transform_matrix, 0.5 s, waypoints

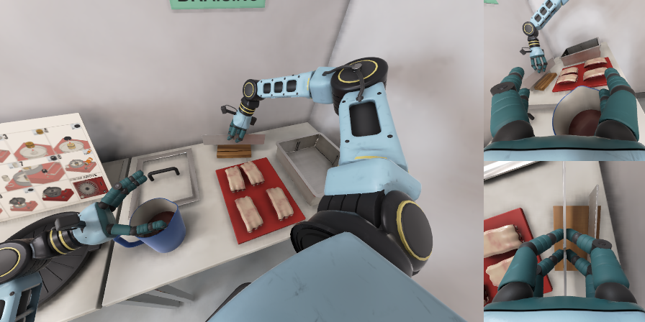R 560 -391 98, 24 29 -93, 78 -63 0, 0, tips 19 -6 130, 19 7 131, -19 6 131, -19 -6 130. L 413 -16 185, -11 -99 -5, -91 12 -39, 112, tips 19 66 131, 19 -66 131, -19 -66 131, -19 67 131. Base. Camera 115 -55 533, 52 -45 -72, -65 -76 0
right matrix: 0.579 0.779 0.241 0.560 0.722 -0.627 0.293 -0.391 0.379 0.005 -0.925 0.098; gripper: 0.000; thumb: 0.019 -0.006 0.130; index: 0.019 0.007 0.131; middle: -0.019 0.006 0.131; ring: -0.019 -0.006 0.130
left matrix: -0.392 -0.914 -0.107 0.413 -0.007 0.119 -0.993 -0.016 0.920 -0.389 -0.053 0.185; gripper: 0.112; thumb: 0.019 0.066 0.131; index: 0.019 -0.066 0.131; middle: -0.019 -0.066 0.131; ring: -0.019 0.067 0.131
base: 0.000 0.000 0.000

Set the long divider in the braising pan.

right matrix: 0.745 0.595 0.303 0.493 0.550 -0.804 0.227 -0.428 0.379 -0.003 -0.926 0.166; thumb: 0.019 0.015 0.117; index: 0.019 -0.025 0.108; middle: -0.019 -0.025 0.107; ring: -0.019 0.025 0.108
left matrix: -0.402 -0.910 -0.107 0.413 -0.008 0.120 -0.993 -0.016 0.916 -0.398 -0.056 0.184; ring: -0.019 0.073 0.128
